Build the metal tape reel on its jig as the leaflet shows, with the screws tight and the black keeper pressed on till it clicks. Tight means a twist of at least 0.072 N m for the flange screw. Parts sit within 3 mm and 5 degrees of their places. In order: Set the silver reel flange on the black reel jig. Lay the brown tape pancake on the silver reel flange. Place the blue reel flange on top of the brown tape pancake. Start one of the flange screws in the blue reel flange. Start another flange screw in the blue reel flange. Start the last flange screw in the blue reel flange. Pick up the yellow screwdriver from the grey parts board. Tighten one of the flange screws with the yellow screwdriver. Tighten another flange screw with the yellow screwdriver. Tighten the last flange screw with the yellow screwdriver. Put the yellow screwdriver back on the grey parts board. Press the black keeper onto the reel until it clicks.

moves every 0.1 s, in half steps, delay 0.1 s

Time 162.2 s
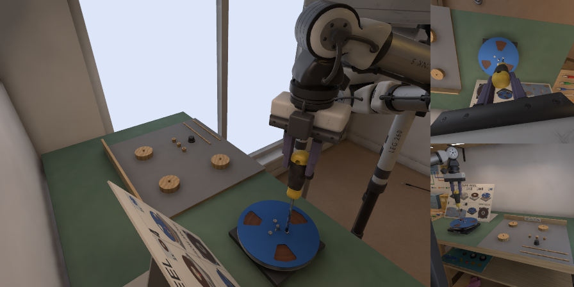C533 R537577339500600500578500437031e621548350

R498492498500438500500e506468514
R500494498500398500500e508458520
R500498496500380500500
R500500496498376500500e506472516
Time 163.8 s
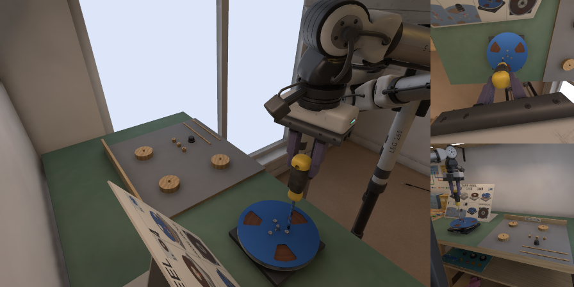C533 R538576338500600500421500561031e624539355

R502500504498374498500e502494504
R502500504500374498500e502500500
R500498504500374500500e502494504
R498500504500380500500e500498502
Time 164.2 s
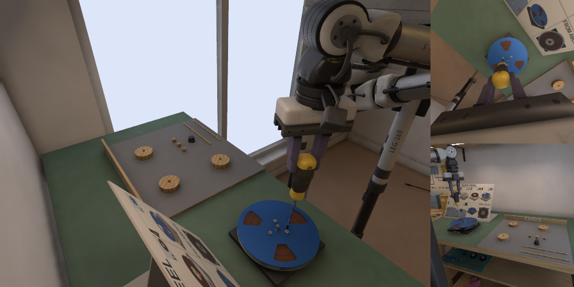C533 R539575339500600500403500477031e625539355

R498500502498400500500e498502498
R498500502500428500500
R500506500500462500500
R502512500500486500500
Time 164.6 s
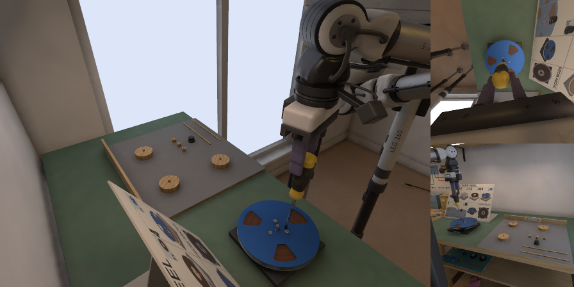C533 R538576339499600500436500424031e625538355

R500510500
R500506500
hold
hold
R500506498500548500500
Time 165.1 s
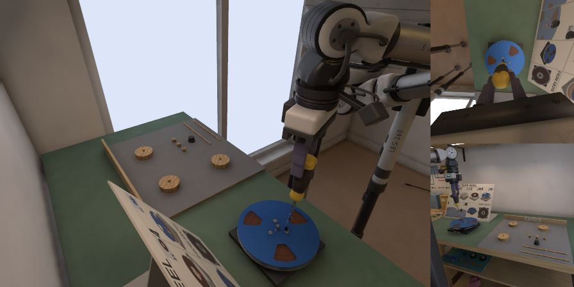C533 R538576339499600500438499422031e625538356

R500506496502598500500
R500506496502622500500e490554472
R500506496500624500500
R500506496500626500500e494530486
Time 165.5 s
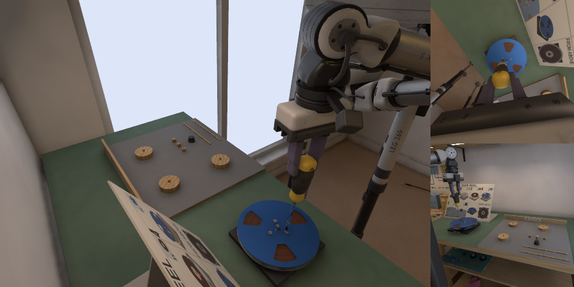C533 R539577338500600500403500474031e624544352

R500506496502626500500e496518492
R498506496502626500500e498504498
R498506496500624500500e496506496
R496506496500624500500e498498500
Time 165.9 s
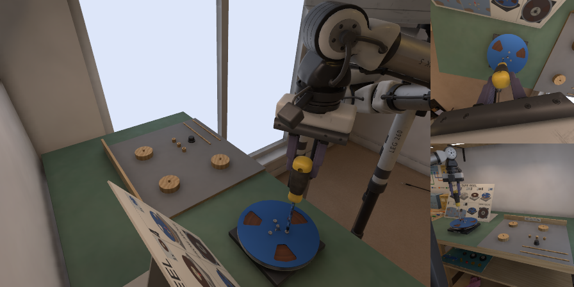C533 R538577338499600500425499566031e623548350

R496506496500626500500e494504498
R496506498500626500500e496498500
R496506498500624500500e494506496
R496506500500624500500e498498500
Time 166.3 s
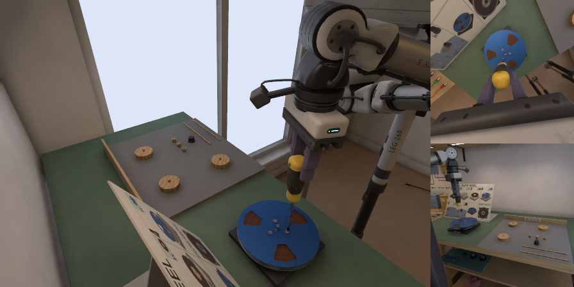C533 R538577337500600501492499600031e622548350

R496506500500626500500e496504498
R496506500500626500500e500496502
R498506500500624500500e498506498
R498506502500624500500e502500500
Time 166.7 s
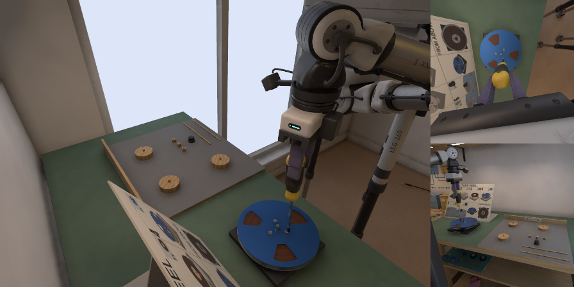C533 R537577338500600501571499570031e621548350

R498506502498626502500e502506498
R500506502500626502500e504500500
R500506502500626502500e502508498
R500506502500624500500e504502500
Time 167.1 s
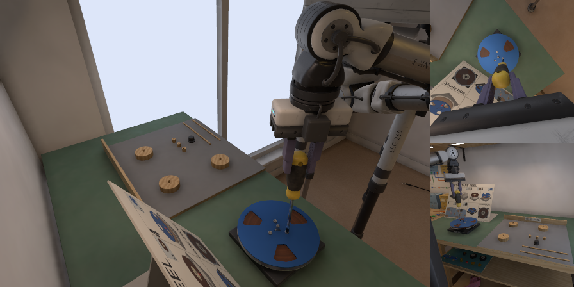C533 R537577339500600500600500491031e621548350

R500506502500614500500e504502500
R500500500
R500494498500500502500
R498492498500438502500
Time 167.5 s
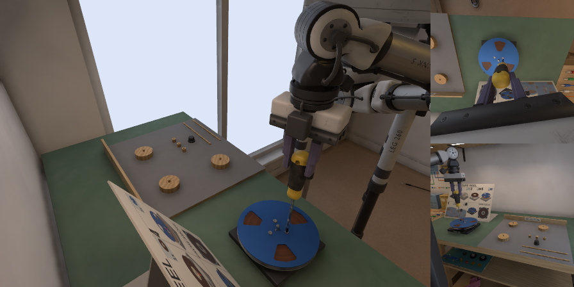C533 R537577339500600500577500436031e621548350

R498494498498398500500
R498498496498380498500e504468516
R500500496500374500500
R502500496500374500500e506476514
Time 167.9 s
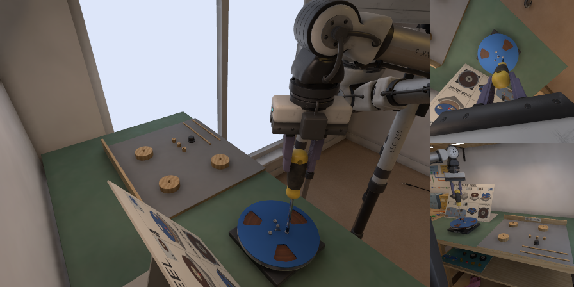C533 R537576338501600500600499502031e622542353

R502498496500374500500e504482510
R502498496500374500500e502498502
R502500496498374500500e504496502
R504500498498376500500e502502500
